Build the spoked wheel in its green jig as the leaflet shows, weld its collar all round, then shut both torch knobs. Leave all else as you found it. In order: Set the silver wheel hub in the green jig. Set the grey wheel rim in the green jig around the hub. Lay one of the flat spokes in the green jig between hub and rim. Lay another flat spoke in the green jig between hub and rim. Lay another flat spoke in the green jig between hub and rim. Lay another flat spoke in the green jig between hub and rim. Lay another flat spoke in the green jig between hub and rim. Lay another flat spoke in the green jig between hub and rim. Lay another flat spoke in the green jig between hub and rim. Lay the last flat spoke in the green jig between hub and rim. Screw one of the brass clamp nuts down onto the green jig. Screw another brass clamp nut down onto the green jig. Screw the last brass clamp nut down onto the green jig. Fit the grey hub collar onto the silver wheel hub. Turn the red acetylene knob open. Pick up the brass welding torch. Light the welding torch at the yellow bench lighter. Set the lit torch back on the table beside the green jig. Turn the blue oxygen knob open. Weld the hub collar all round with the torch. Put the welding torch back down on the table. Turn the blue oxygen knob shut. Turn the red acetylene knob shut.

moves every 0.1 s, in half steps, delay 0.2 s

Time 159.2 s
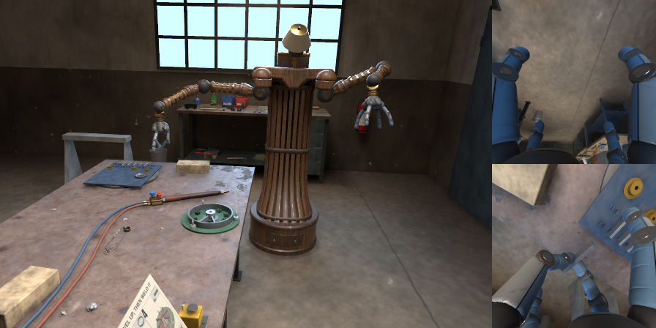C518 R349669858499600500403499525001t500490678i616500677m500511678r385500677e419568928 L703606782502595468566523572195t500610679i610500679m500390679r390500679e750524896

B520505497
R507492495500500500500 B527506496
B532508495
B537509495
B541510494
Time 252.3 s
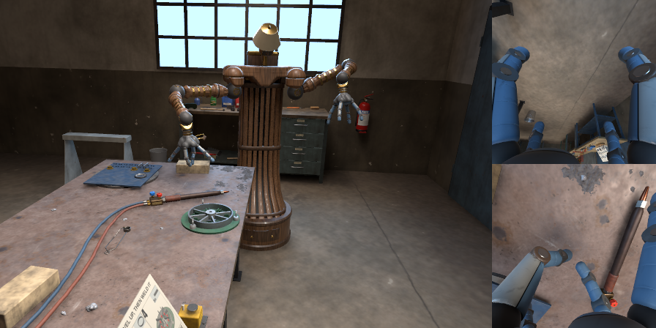C518 R418670760510599497476500403016t500482679i645500658m500518679r354500658e381573859 L667606815507595468555523580195t500610679i610500679m500390679r390500679e697523934

R437502546498524499500
R415504559498534499500e463496574
R401506568498538499500e463494579
R399506571498540499500e466494585
R396506571500540500500e472498579
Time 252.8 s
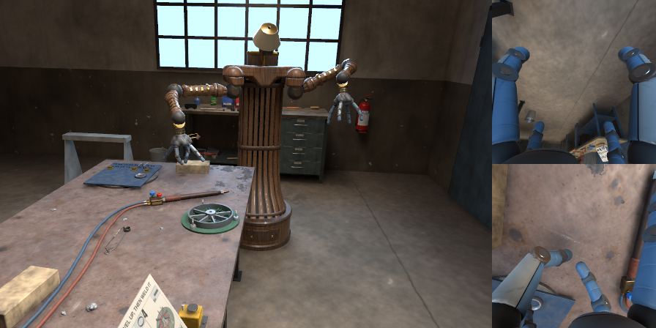C518 R402671771509599494455499411016t500482679i645500658m500518679r354500658e375572872 L666606815507595468555523580195t500610679i610500679m500390679r390500679e698523935

R396504571500540500500e476498580
R397504570498540499500e480496578
R399508571498540499500e484502573
R397504573500540500500e488500569
R397506573500540500500e491504566
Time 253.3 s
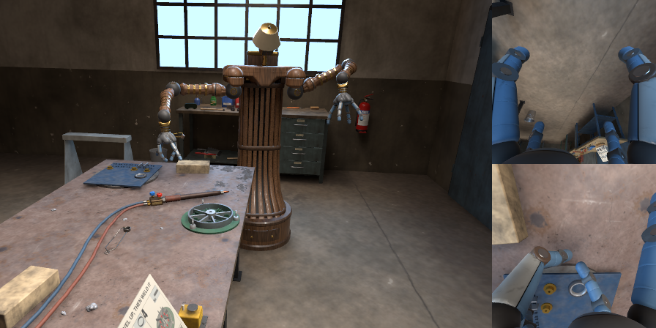C518 R373673791507599490425499434016t500482679i645500658m500518679r354500658e367571896 L666606815507595468555523580195t500610679i610500679m500390679r390500679e698523934

R399506571500540500500e494502561
R397506570500540500500e497500556
R399504571500540500500e498504554
R399502571500540500500e499504547
R399508571500540500500e502506544
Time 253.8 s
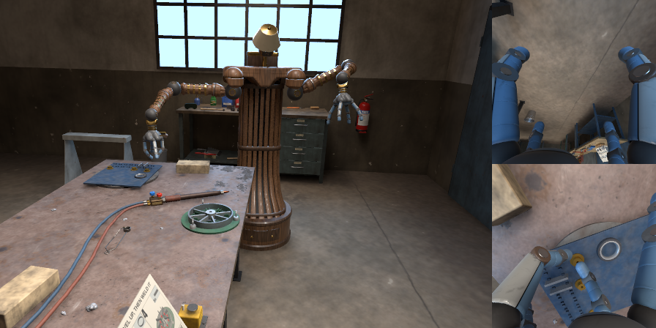C518 R345675811504599487405500468016t500482679i645500658m500518679r354500658e365572915 L666606815507595468555523580195t500610679i610500679m500390679r390500679e697524934

R401508568499540502500e500508537
R412512562499534502500e500514524
R431520549500526500500
R462532528500516500500
R489538509500506503500
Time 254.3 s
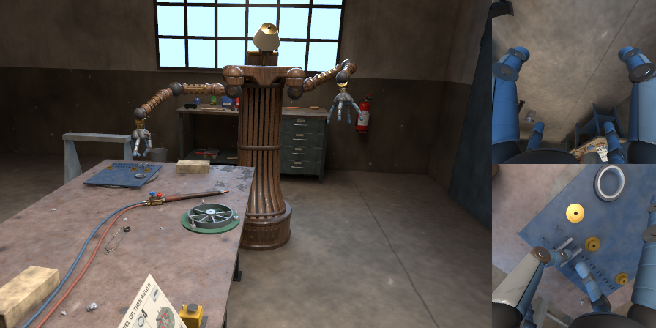C518 R318678829500599486400501503016t500482679i645500658m500518679r354500658e365574926 L666606815507595468555523580195t500610679i610500679m500390679r390500679e698523934

R503532500
R504520501
R503508503
hold
hold
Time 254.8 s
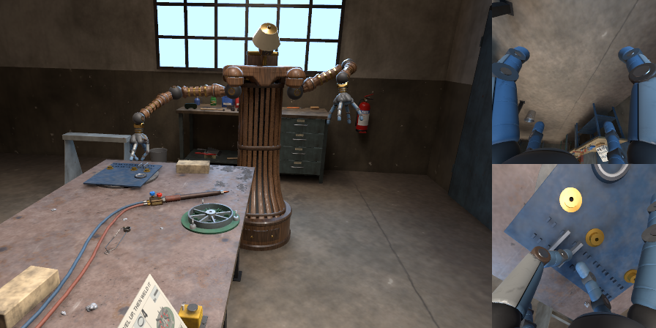C518 R315687831499599486400500508016t500482679i645500658m500518679r354500658e366580926 L666606815507595468555523580195t500610679i610500679m500390679r390500679e698523934

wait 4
R503496500
hold
hold
hold
R502516504500502500500e500506494
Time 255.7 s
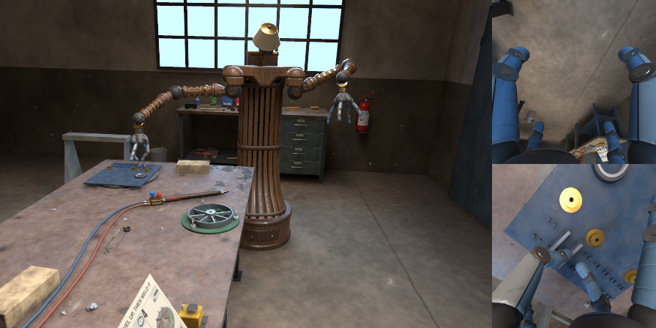C518 R316687831499599486400500508016t500482679i645500658m500518679r354500658e365581926 L666606815507595468555523580195t500610679i610500679m500390679r390500679e698523934

R500532506e501516493
R499534504500502500500e502522494
R500528503e502518494
R503524503e501514493
R502516501
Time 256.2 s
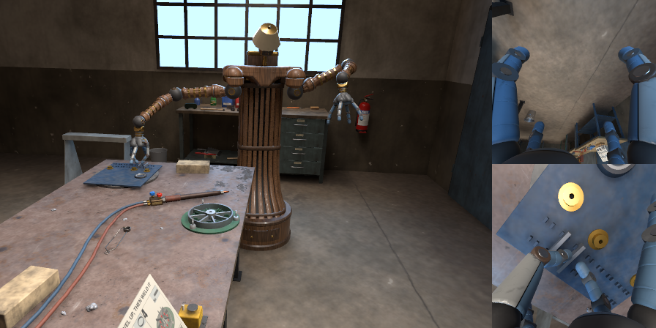C518 R315693832499599486400500510016t500482679i645500658m500518679r354500658e366583924 L666606815507595468555523580195t500610679i610500679m500390679r390500679e698523934

R502506501
hold
hold
Rt500503500m500497500
Rt500506500m500495500
Rm500495500
